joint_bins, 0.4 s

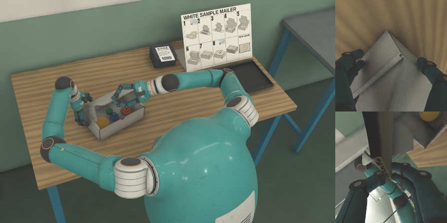R joints 65 52 -45 132 -137 49 67, 456 36 1024, 49 78 -40, -62 -1 -78, 0, tips 0 -8 145, 12 6 146, -12 6 146. L joints 77 41 -49 71 -94 81 -8, 586 102 859, 0 -37 -93, 68 -68 28, 100, tips 0 59 146, 12 -58 146, -12 -58 146. Torso joints 451. Base. Camera -416 582 2123, 48 -46 -75, -61 -78 10

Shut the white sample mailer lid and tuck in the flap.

101 119 126 138 70 118 115 0 128 128 128 128 128 128 128 128 128 128 128 128 128 128 128 128 202 128 128 128 128 128 128 128 128 128 128 128 128 128
